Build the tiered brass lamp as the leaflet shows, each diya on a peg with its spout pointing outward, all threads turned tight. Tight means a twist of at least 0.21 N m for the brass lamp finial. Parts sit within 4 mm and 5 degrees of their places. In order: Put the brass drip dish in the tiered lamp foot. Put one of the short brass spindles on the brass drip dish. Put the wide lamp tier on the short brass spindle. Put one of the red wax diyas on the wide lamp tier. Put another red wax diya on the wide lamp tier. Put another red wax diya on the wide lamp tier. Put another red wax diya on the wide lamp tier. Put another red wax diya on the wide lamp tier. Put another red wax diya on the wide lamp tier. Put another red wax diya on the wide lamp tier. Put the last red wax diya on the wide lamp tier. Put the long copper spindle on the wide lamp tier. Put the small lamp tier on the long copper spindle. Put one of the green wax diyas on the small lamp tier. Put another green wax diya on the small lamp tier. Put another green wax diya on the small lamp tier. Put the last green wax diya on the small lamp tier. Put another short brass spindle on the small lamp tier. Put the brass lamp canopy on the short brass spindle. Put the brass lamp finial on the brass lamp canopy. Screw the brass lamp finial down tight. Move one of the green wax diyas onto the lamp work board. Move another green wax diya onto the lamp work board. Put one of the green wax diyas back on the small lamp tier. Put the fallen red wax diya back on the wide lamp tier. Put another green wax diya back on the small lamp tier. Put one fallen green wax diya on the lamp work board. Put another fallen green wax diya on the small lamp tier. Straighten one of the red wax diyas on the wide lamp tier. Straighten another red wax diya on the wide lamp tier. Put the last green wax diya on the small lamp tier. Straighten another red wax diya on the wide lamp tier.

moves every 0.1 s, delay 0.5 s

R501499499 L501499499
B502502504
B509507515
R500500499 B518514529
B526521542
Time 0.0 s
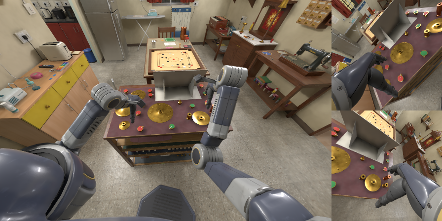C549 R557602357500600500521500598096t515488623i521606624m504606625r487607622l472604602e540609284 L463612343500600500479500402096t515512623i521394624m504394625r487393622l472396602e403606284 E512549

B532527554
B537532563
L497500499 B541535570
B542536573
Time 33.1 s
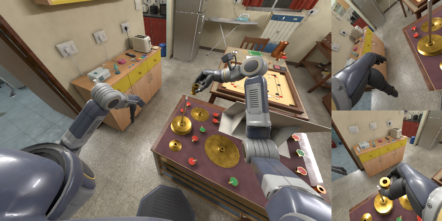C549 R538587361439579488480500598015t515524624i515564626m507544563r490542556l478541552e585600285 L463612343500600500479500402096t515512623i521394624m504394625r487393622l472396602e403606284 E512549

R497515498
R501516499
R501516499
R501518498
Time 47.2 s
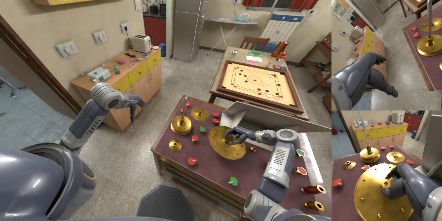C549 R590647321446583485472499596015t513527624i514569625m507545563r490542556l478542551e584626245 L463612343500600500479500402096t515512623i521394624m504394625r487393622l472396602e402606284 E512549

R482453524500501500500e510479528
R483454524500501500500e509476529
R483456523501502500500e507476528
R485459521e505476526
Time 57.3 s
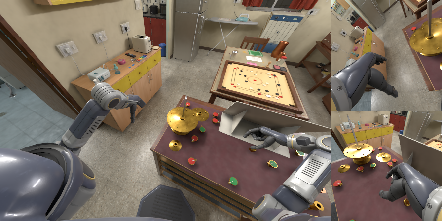C549 R607631310447585495490500599029t515517625i515577625m507544574r490541566l478539559e589624242 L463612343500600500479500402096t515512623i521394624m504394625r487393622l472396602e403606285 E512549

hold
hold
R499500499 B500500503
B500500514
B500499528
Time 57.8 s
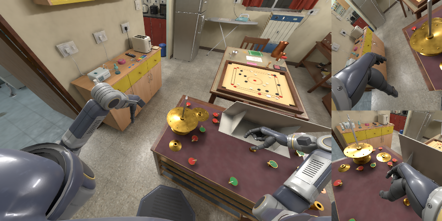C549 R607631310447585495490500599029t515517625i515577625m507544574r490541566l478539559e589625241 L463612343500600500479500402096t515512623i521394624m504394625r487393622l472396602e403606285 E512549

B499499543
B499499554
B499500563
B499499569
B498499572
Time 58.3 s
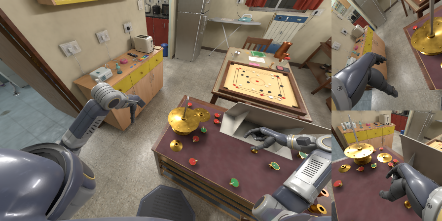C549 R607632310447585495490500599029t515517625i515577625m507544574r490541566l478539559e589625241 L463612343500600500479500402096t515512623i521394624m504394625r487393622l472396602e402606285 E512549

B499499571
B499499567
B499499560
B499499550
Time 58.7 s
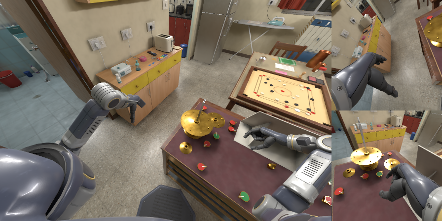C549 R607632310447585495490500599029t515517625i515577625m507544574r490541566l478539559e589625239 L463612343500600500479500402096t515512623i521394624m504394625r487393622l472396602e404606287 E512549

B499500537
B500500523
hold
hold
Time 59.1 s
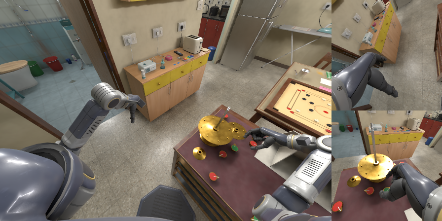C549 R607632310447585495489500599029t515517625i515577625m507544574r490541566l478539559e589625239 L463612343500600500479500402096t515512623i521394624m504394625r487393622l472396602e404606287 E512549

hold
hold
hold
hold
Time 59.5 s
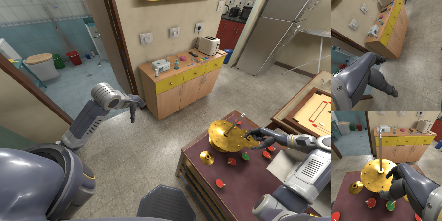C549 R607632310447585495489500599029t515517625i515577625m507544574r490541566l478539559e589625241 L463612343500600500479500402096t515512623i521394624m504394625r487393622l472396602e403607285 E512549

hold
hold
R505502499500502496500t500496500i500504500
R511504500501503492500
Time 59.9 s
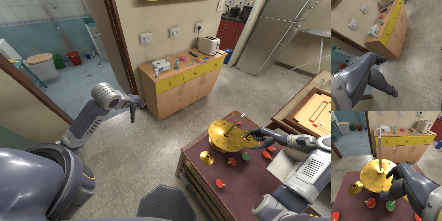C549 R607632310447585495490500599029t515517625i515577625m507544574r490541566l478539559e589625241 L463612343500600500479500402096t515512623i521394624m504394625r487393622l472396602e403606285 E512549

R516507501501505488500t500497500i500503500
R519509501501506485500
R520510501501507484500
R521510501500507483500
R521510501500507483500
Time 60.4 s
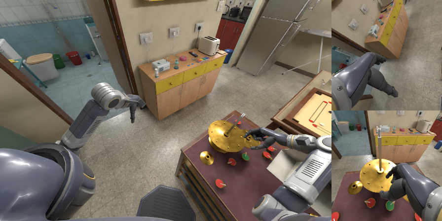C549 R608632310451587496491500600031t515515625i515578625m507544574r490541566l478539559e589625241 L463612343500600500479500402096t515512623i521394624m504394625r487393622l472396602e403606285 E512549

R521511502500507484500
R522511502499507484500
R522511502498507483500
R522511502498506483500
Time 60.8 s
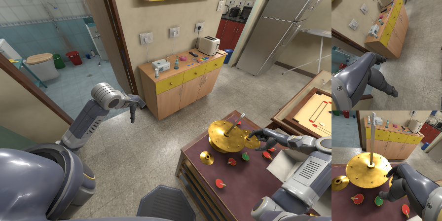C549 R618637311470596500501500600033t515514625i515580625m507544574r490541566l478539559e587626239 L463612343500600500479500402096t515512623i521394624m504394625r487393622l472396602e403606285 E512549

R523511503498506484500
R524512503498507484500
R524513503497507483500
R525514503496507483500
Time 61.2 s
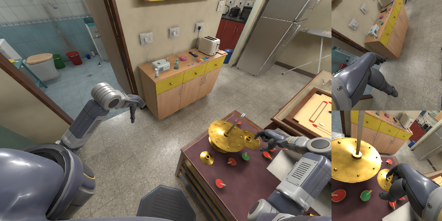C549 R627642312491600501510500600033t515514625i515580625m507544574r490541566l478539559e584627238 L463612343500600500479500402096t515512623i521394624m504394625r487393622l472396602e403606285 E512549

R528515503496507485500
R533518504497505488500
R537520504498504491500
R530520502499502495500
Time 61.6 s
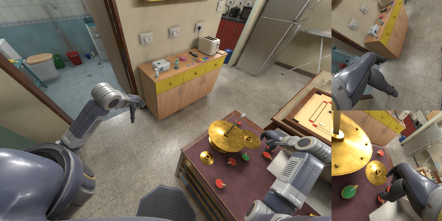C549 R638647313516599497520500598033t515514625i515580625m507544574r490541566l478539559e581629237 L463612343500600500479500402096t515512623i521394624m504394625r487393622l472396602e403606285 E512549

R519518501
R509510500501500499500
hold
hold
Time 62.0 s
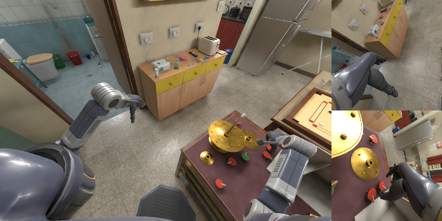C549 R652654315536593489529501596033t515514625i515580625m507544574r490541566l478539559e582628238 L463612343500600500479500402096t515512623i521394624m504394625r487393622l472396602e403606285 E512549

hold
R500506500
R500512501
R499515500
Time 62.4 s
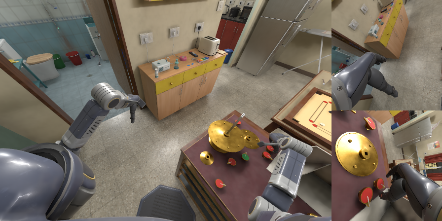C549 R661661316540591487530500595034t515514625i515580625m507544574r490541566l478539559e584627240 L463612343500600500479500402096t515512623i521394624m504394625r487393622l472396602e402606285 E512549

R499512500
R499507499
hold
hold
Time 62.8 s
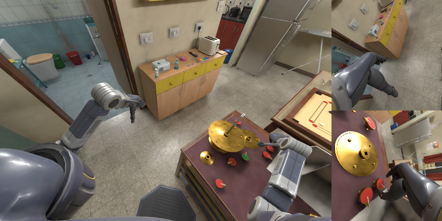C549 R661662316540591487530500595034t515514625i515580625m507544574r490541566l478539559e584627240 L463612343500600500479500402096t515512623i521394624m504394625r487393622l472396602e403606285 E512549

Rt500505500i500496500
Rt500506500i500495500
Ri500495500
Rt500505500i500495500
